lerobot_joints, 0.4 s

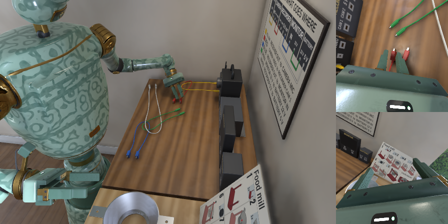R joints -14 39 24 143 -126 46 -60, 418 -272 1167, 87 49 -9, 44 -65 62, 110. L joints -27 33 46 94 113 -92 -94, 279 525 881, 56 -40 -73, -83 -25 -50, 22. Torso joints 394. Base. Camera 744 -469 1632, -38 69 -62, 89 46 -3
{"right_j1.pos": -14.4, "right_j2.pos": 38.8, "right_j3.pos": 23.5, "right_j4.pos": 143.0, "right_j5.pos": -126.4, "right_j6.pos": 45.9, "right_j7.pos": -60.1, "right_grip.pos": 100, "left_j1.pos": -26.6, "left_j2.pos": 32.6, "left_j3.pos": 45.7, "left_j4.pos": 93.8, "left_j5.pos": 112.6, "left_j6.pos": -91.8, "left_j7.pos": -94.1, "left_grip.pos": 20, "t1.pos": 393.8, "forward.pos": 0.0, "left.pos": 0.0, "turn_left.pos": 0.0}

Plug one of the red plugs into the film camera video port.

{"right_j1.pos": -14.3, "right_j2.pos": 38.9, "right_j3.pos": 23.4, "right_j4.pos": 143.1, "right_j5.pos": -126.6, "right_j6.pos": 46.0, "right_j7.pos": -60.0, "right_grip.pos": 100, "left_j1.pos": -27.0, "left_j2.pos": 30.9, "left_j3.pos": 45.8, "left_j4.pos": 93.3, "left_j5.pos": 112.0, "left_j6.pos": -91.4, "left_j7.pos": -96.2, "left_grip.pos": 20, "t1.pos": 393.8, "forward.pos": 0.0, "left.pos": 0.0, "turn_left.pos": 0.0}
